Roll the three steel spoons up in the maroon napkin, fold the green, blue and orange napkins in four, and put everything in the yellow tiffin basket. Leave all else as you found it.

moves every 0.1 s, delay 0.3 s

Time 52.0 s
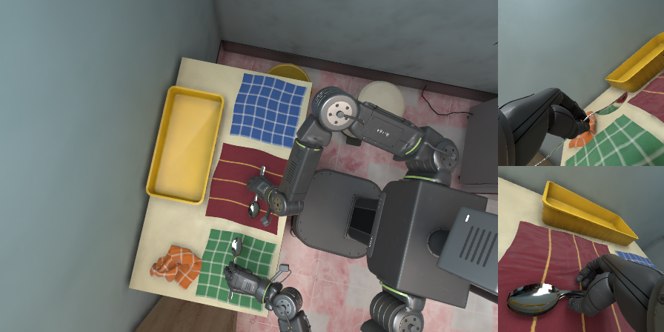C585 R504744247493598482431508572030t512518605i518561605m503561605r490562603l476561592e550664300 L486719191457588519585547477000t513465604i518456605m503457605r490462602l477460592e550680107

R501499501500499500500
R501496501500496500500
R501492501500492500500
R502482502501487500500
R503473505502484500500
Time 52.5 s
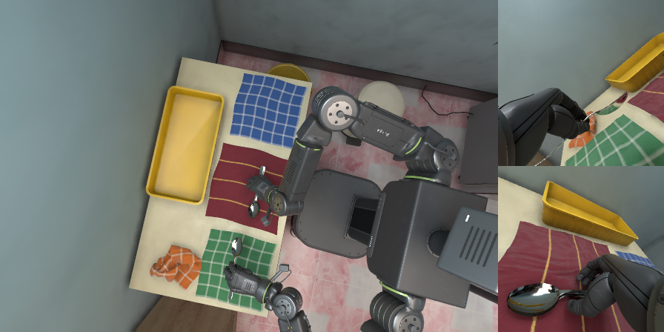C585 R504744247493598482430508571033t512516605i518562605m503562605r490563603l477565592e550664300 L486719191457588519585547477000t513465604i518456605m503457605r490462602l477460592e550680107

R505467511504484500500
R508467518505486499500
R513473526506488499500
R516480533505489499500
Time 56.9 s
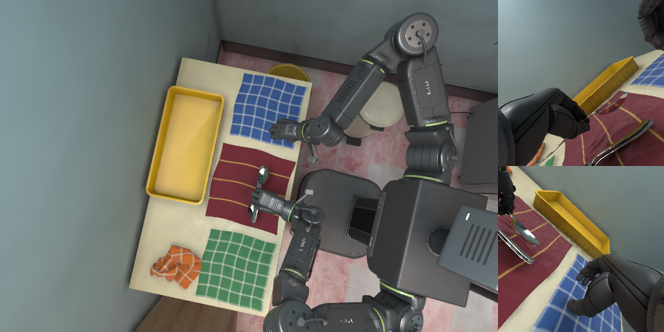C585 R525726292500600500403500526034t512516605i518562605m503562605r490563603l477565592e595661342 L506730249456587523581550469000t513465604i518456605m503457605r490462602l477460592e521655176

L501511500e501504511
L501505499
hold
hold
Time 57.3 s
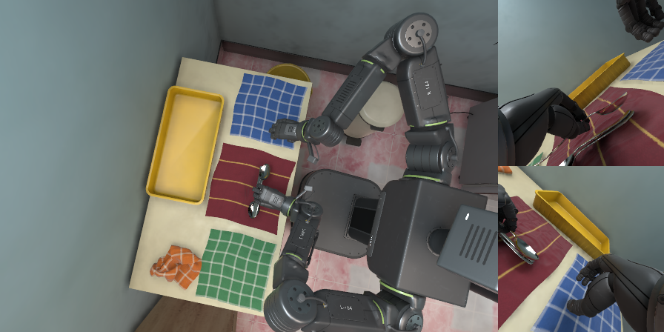C585 R525726292500600500403500526034t512516605i518562605m503562605r490563603l477565592e596661342 L507737251456587524581550468000t513465604i518456605m503457605r490462602l477460592e522657186

hold
hold
hold
L500499498
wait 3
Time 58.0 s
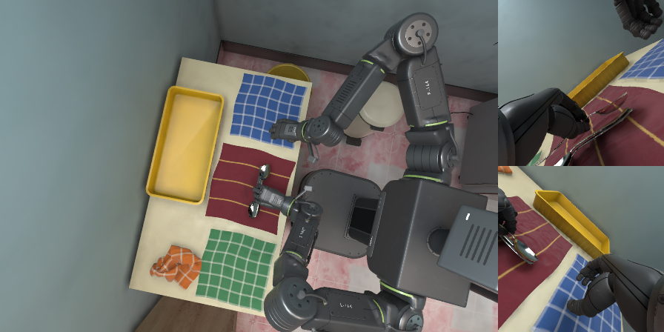C585 R525726292500600500403500526034t512516605i518562605m503562605r490563603l477565592e595661342 L507738251456587524581550468000t513465604i518456605m503457605r490462602l477460592e522657187

hold
L500502499501501500500
L500505499501502499500e495510492
L500507499502503497500e493514486
L500508499e492515485
L500505499501502498500
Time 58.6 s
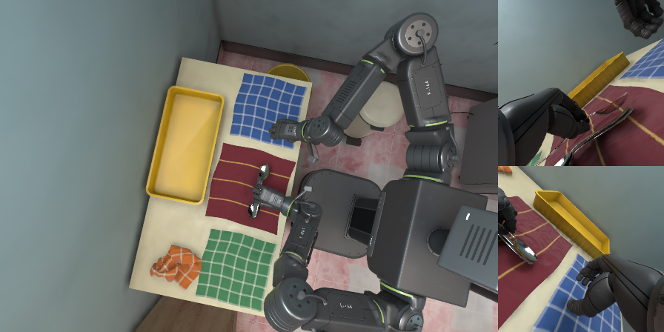C585 R525726292500600500403500526034t512516605i518562605m503562605r490563603l477565592e595661342 L507738251456587524581550468000t513465604i518456605m503457605r490462602l477460592e522657187

L500503499501501499500
hold
hold
hold
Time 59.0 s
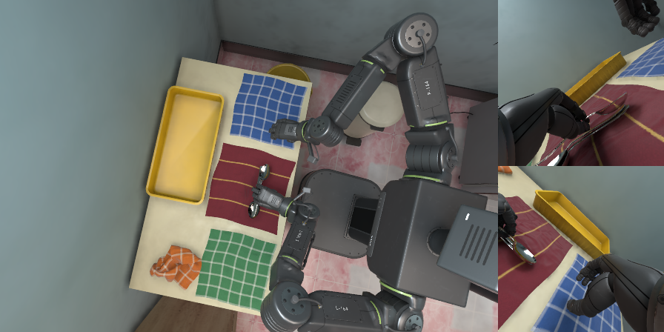C585 R525726292500600500403500526034t512516605i518562605m503562605r490563603l477565592e596661342 L506741251459587526581548467000t513465604i518456605m503457605r490462602l477460592e520662183

Lt500498499i500502499
Lt501500500i500501500
Lt500501500i500499500m500499500r500499500l500499500
Lt500502500i500498500m500498500r500498500l500498500
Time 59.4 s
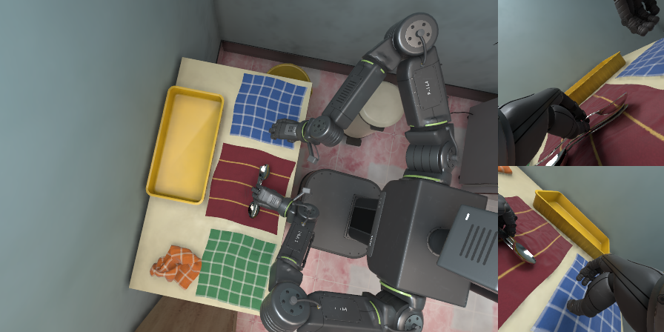C585 R525726292500600500403500526034t512516605i518562605m503562605r490563603l477565592e596661342 L506741251460587527581548466000t513465604i518456605m503457605r490462602l477460592e519662183

Lt500503500i500496500m500496500r500496500l500496500
Lt500508500i500492500m500492500r500489500l499488500
Lt500512500i500488500m500488500r499481501l499485500
Lt500513500i500488500m500487501r500485500l500484500
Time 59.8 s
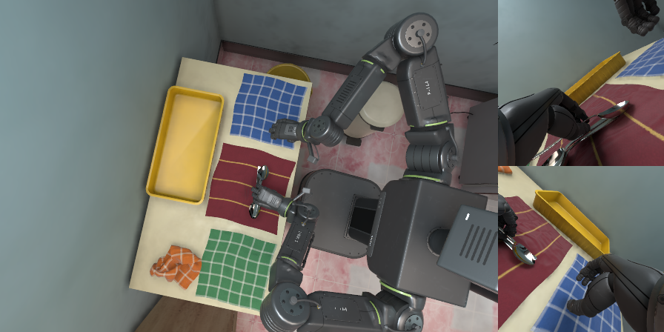C585 R525726292500600500403500526034t512516605i518562605m503562605r490563603l477565592e596661342 L506741251460587527581548466000t513467604i518455605m503456605r490460602l477459592e519662183

Lt500509500r500492499
Lt500504500i500496500r500495499l501493500
hold
hold
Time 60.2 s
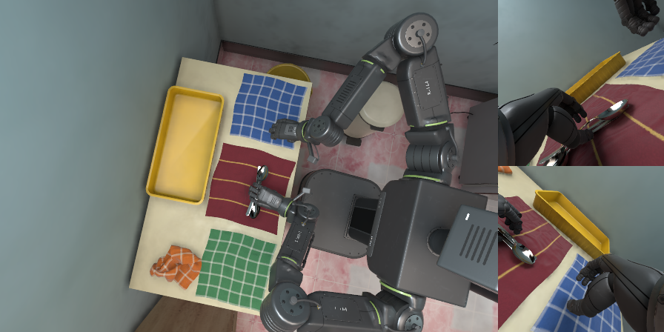C585 R525726292500600500403500526034t512516605i518562605m503562605r490563603l477565592e596661342 L506741251460587527581548466025t513480604i518442605m503442605r489443602l476442592e519662183

hold
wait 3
Rt500501500i500499500m500499500r500496500l500496500 L503494498499500499500t500496500i500502500m500501500r500502500l500502500
Rt501506499i500498500 L504489497499500498500t500494499i500503499m500502499e500495490
Rt500503500m500498500r500498500l500498500 L505481494498499496500t500497500i500501500m500501500
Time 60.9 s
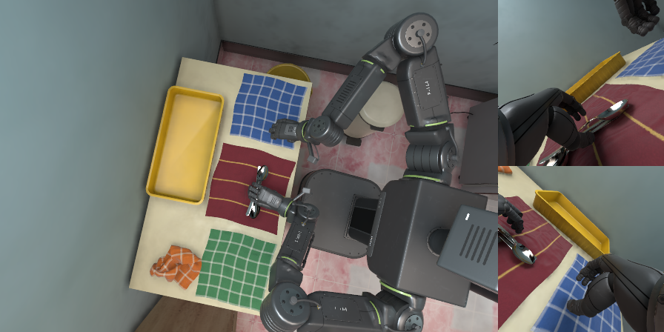C585 R525726292500600500403500526034t512516605i518562605m503562605r490563603l477565592e596661342 L506741251460587527581548466029t513482604i518440605m503440605r489439602l477437592e519662183

Rt500502500m500499500r500499500l500499500 L504477490497498493500t500501500m500501500
Rt500504500i500498500m500499500l500499500 L503475486495497491500
R501499498t500499500i499500500m500501500 L502475483494496489500
R502500493t500504499i500498500m500499500 L503480479493496489500
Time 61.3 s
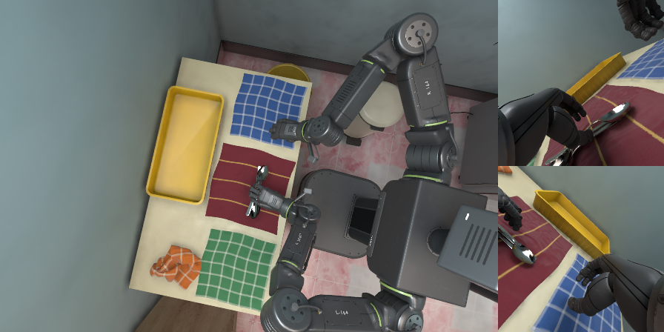C585 R525726292500600500403500526028t513520604i518560605m503561605r490559603l477562592e596661342 L507738250462589525583545466024t513478604i518442605m503441605r489441602l477439592e520661180

R504502487t500499500i500499500m500498500 L505485476493495488500
R505503479 L508491473493495488500
R507505473 L510495472493495489500
R507505469 L512500472494496490500
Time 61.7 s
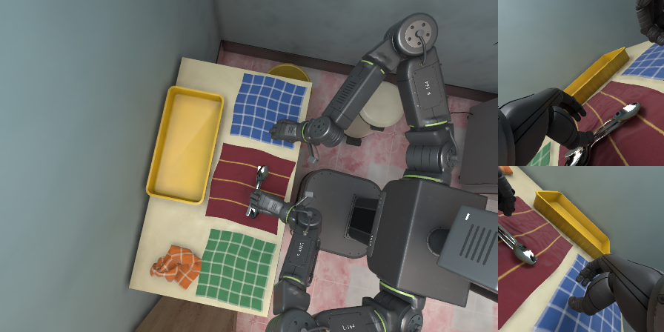C585 R525726292500600500403500526027t513521604i517559605m503561605r490559602l477561592e595661342 L508731246470594519588534467025t513480604i518441605m503442605r489441602l477439592e522652173

R508506468 L513503473494497490500
R508507467 L513505473494497490500
R508508468 L513506474495497490500
R508510468e469497480 L513509475495497491500
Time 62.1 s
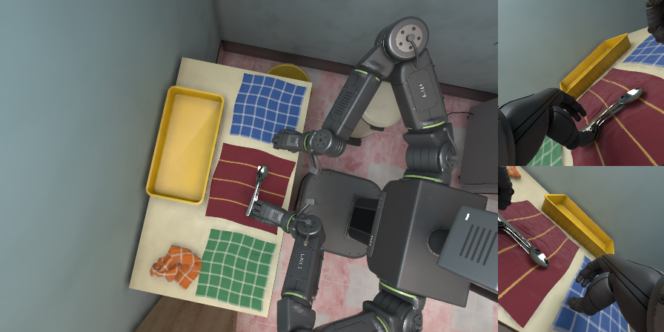C585 R527728283500600500403500526025t513521604i518559605m503559605r490559602l477561592e589660339 L512729236483598510593519470026t513480604i518441605m503442605r489441602l477439592e524648165

R508513470e469494476 L512512476495497491500
R507518475e470494475 L510517480496497493500
R505523481e473500479 L508521484497498494500
R503525488 L505523490
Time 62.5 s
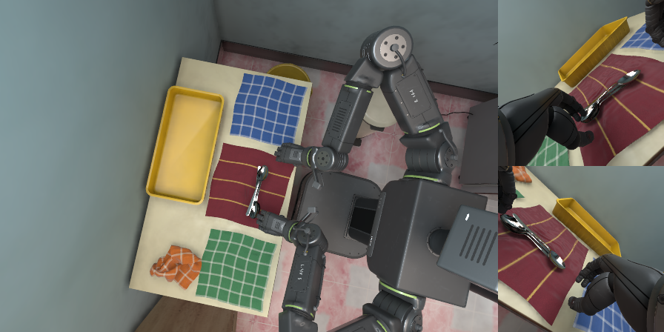C585 R530731273500600500403500526025t513521604i518559605m503559605r490559602l477561592e580659334 L516732227493600504596507472026t513480604i518441605m503442605r489441602l477439592e525647159

R502524494 L503522495
R502520498 L502518498
R501515500 L501514499499500500500
R501509500
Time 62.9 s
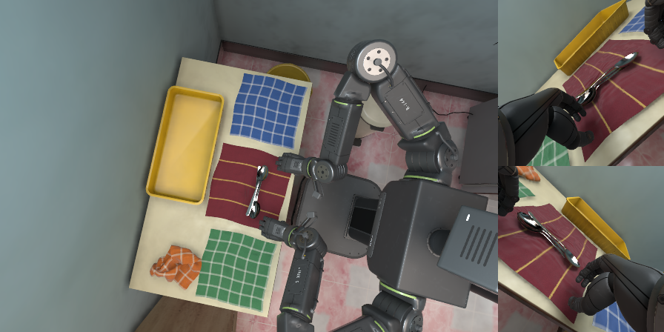C585 R531738267500600500403500526025t513521604i518559605m503559605r490559602l477561592e570658327 L519739222500600501597500474026t513480604i518441605m503442605r489441602l477439592e524650157

hold
L501501500
hold
hold
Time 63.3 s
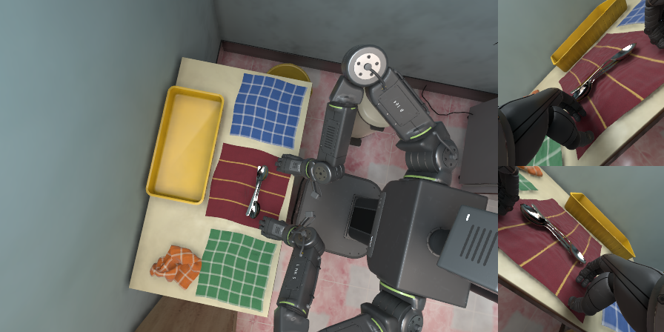C585 R531743267500600500403500526025t513521604i518559605m503559605r490559602l477561592e568662326 L519743222500600500597500474026t513480604i518441605m503442605r489441602l477439592e522654158

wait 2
R501501500 L501501499
R500503500 L500503500
R500505500 L500505500
R500506500 L500506500
R500506500 L500506500
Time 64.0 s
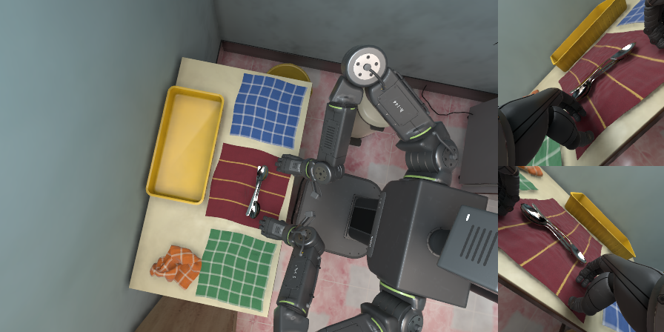C585 R531743267500600500403500526025t513521604i518559605m503559605r490559602l477561592e568663326 L519743222500600500597500474026t513480604i518441605m503442605r489441602l477439592e522654159

R500506500 L500505500
L500503500
hold
hold
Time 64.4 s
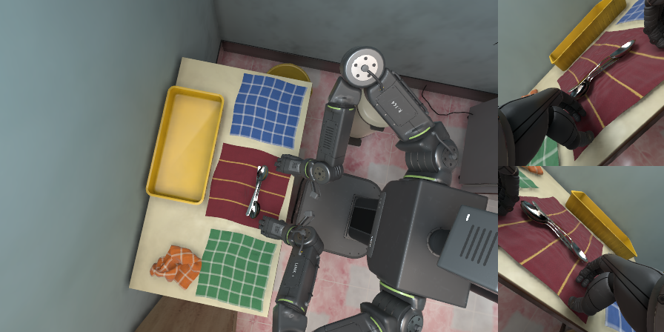C585 R531745267500600500403500526025t513521604i518559605m503559605r490559602l477561592e567664326 L519745222500600499597500474026t513480604i518441605m503442605r489441602l477439592e521656159

Rt500499500 L500501499
R500501500
hold
L501502500
R501501499
hold
Rt500499501 Lm500499500
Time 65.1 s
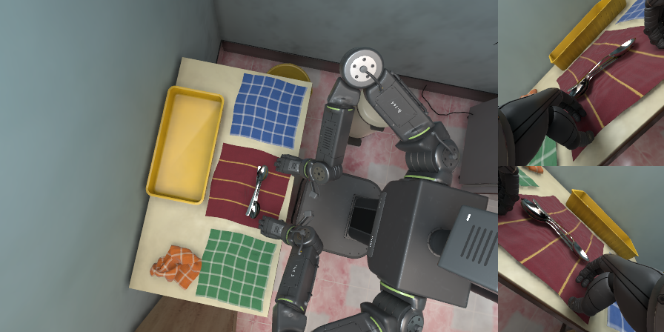C585 R531746267500600500403500526026t513520604i518558605m503559605r490559602l477561592e567665326 L518746222500600500597500474025t513480604i518441605m503442605r489441602l477439592e521657159

hold
R501501500t500504500i500496500m500496500r500494500l500495500 Lt500496500i500504500m500505500r500504500l500505500
Rt501505500 Lm500505500
Ri500496500m500496500r500494500l500495500 Lt500496500i500505500m500505500r500504500l500505500
Rt500505500i500496500m500496500r500494500l500495500 Lt500496500i500505500m500505500r500504500l500505500
Rt500505500i500496500m500496500r500494500l500495500 Lt500496500i500505500m500505500r500504500l500505500
Rt500506500i500496500m500496500r500494499l500495500 Lt500496500i500505500m500505500r500504500l500505500
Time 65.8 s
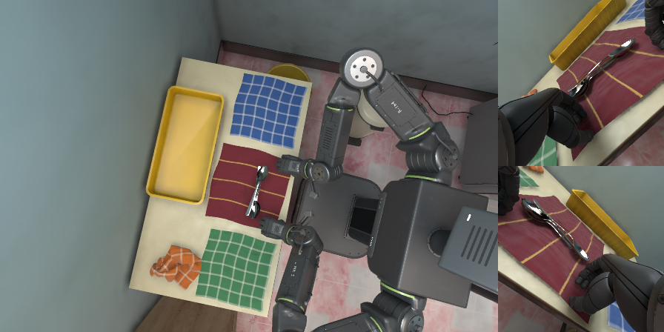C585 R531746267500600500403500526020t512522605i518555605m503555605r490554603l477557592e567665326 L518746222500600500597500474020t512477604i518444605m503446605r489445602l477443592e521657159

Rt500506499i500495500m500496500r500494499l500494500 Lt500496500i500505500m500505500r500504500l500505500
Rt500507499i500495500m500495500r500494500l500494500 Lt500496500i500506500m500505500r500504500l500505500
Rt500506500i500495500m500495500l500494500 L501502499t500496500i500506500m500505500r500504500l500505500
Ri500495500m500495500r500495500l500494500 L501502499t500495500i500506500m500505500r500505500l500506500
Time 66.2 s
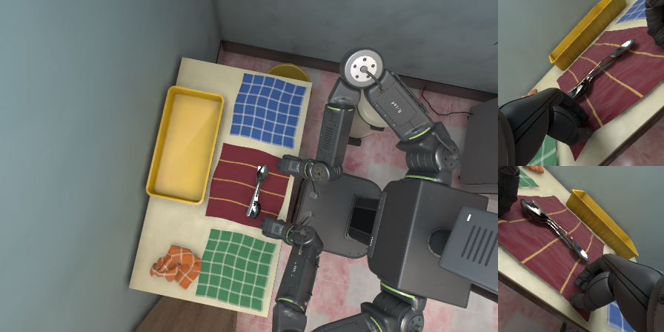C585 R531746267500600500403500526012t512526605i518550605m503551605r490547602l477551592e567665326 L518746222500600500597500474010t512473604i518449606m503451605r489449602l477449592e521657159

Rt500505500i500495500m500495500r500496500l500494500 Lt500495500i500507499m500505500r500505500l500506500
Rt500506500i500494499m500495500 Lt500495500i500507498m500506500r500505500l501505500
Rt500507499i500494498m500495500 Lt500494500i500507498r501505500
Rt501508499m500495500 Lt500495499i499503499m500501499r501505500
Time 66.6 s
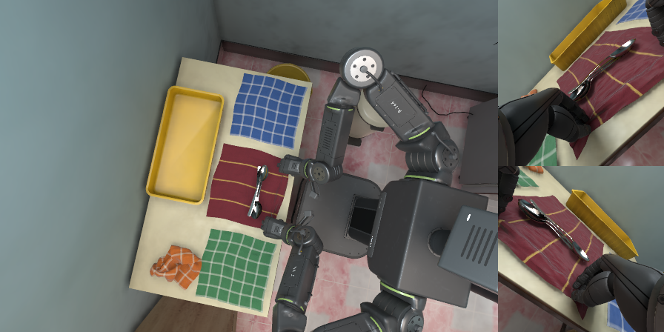C585 R531746267500600500403500526000t512532605i518545606m503545605r490540602l476543592e567665326 L518746222500600500597500474000t512468605i518454606m503457606r489455602l476456592e521657159

Rt501508497m500499499 Lt500491497i499506498m501503498
Rt501512496i499496499m500499499 Lt501486495i499509497m501505498r500502500
Rt502515495i499493498m500498498 Lt501484495m501506498
hold
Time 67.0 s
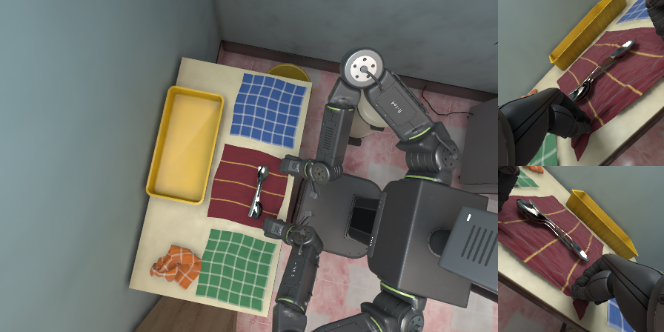C585 R531746267500600500403500526000t512535606i518540605m503540606r490538602l476540592e567665326 L518746222500600500597500474000t513467606i518457606m503459606r490461602l477460592e521656159

Rt502513495 Li498508497
Rt502514495m501496498 Lt501484494
Li498509496
Rm501497499
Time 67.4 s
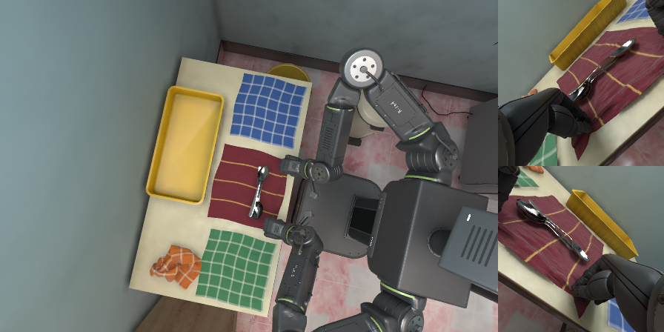C585 R531746267500600500403500526000t511538605i519540605m503540605r490538602l476540592e567665326 L518746222500600500597500474000t513467606i519458606m504460606r490462602l477460592e521656159

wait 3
R501498500t503515494i498492496m500497498 L501499499t501482493i498511496m500506497
R501495500t504522490i498488495m500495497 L502496499t502475489i497514494m501508496e502495500
R501492500t504524489i498487494m500494497 L502493499t502474488i497515493e503492499
R501489499 L503490499m500509495
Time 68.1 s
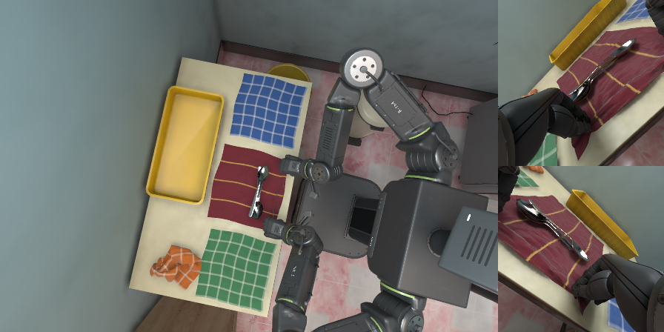C585 R531746267500600500403500526000t511538605i519540605m504540605r490538602l476540592e567665326 L518746222500600499597500474000t513466605i519457606m504460606r490462602l477460592e521656159

R502488499 L503488499t502474488
R502489499 L503488499
R502489499 L502489499
R502490500t503496501i501502501m502501500r500504500l500504500 L502490499
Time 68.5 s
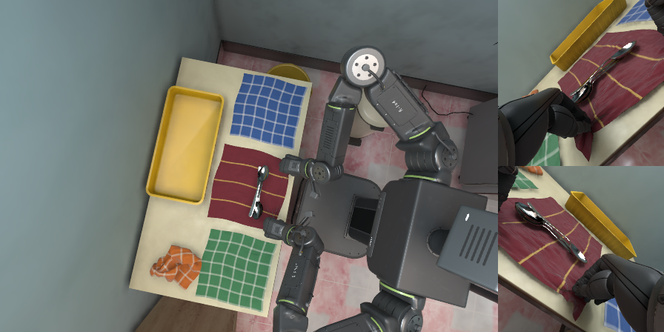C585 R531744267500600500403500526000t510540604i517540605m502540606r490538602l476540592e567663326 L519744222500600500597500474000t513466605i519458605m507460607r490462602l477460592e522655159

R501493500 L502493500
R501496500
Rt502501499i500498499
Rt501501500i500499500
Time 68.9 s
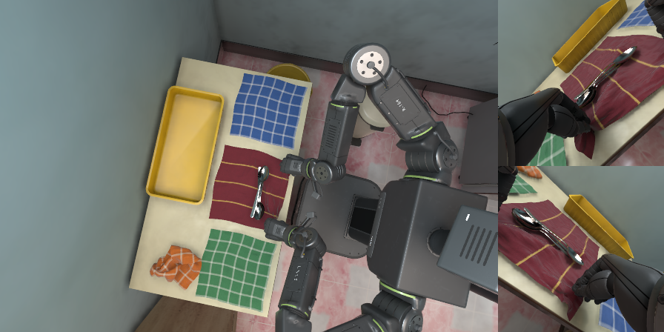C585 R531741267500600500403500526000t510540604i517541605m502541606r490539602l477540592e569661326 L519741222500600500597500474000t512466605i518458605m507460607r490462602l477460592e523652158

Rt501501499i500499500m499500500
Rt501502499
Rt501501499
hold
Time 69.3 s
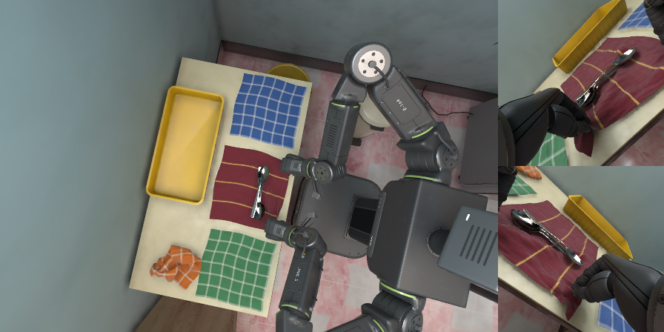C585 R531740267500600500403500526000t511537605i518543606m504542606r490542602l477544592e569661326 L519740222500600500597500474000t512466605i518458605m507460606r490462602l477460592e523651157

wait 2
Rt501502499
hold
Rm501500499
hold
Rt501503499
Ri500499500m500499500
hold
R499500499t500497500i501504501m500504501r499504500l499504500
R498500498t500486501i502513502m499514502r500509500l499511501
R496501497500500501500t500478500i501519500m499520500r500518500l500518500
